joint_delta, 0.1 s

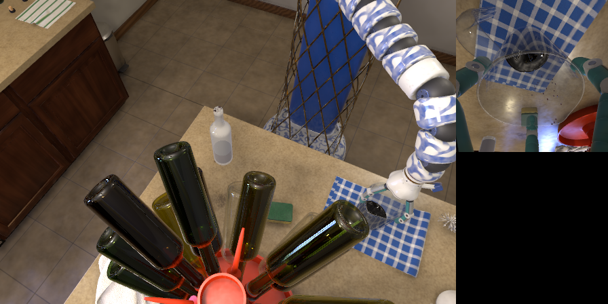R joints -57 27 6 2 -8 -29 52, 708 392 159, 13 -10 -99, 98 -11 14, 111, tips 0 -63 147, 53 30 147, -57 33 147. Torso joints 798. Camera 1244 186 1102, -44 -27 -86, -47 88 -4

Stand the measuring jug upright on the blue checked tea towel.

R538499473494490510517485t502532497i456472490m538480497 T502
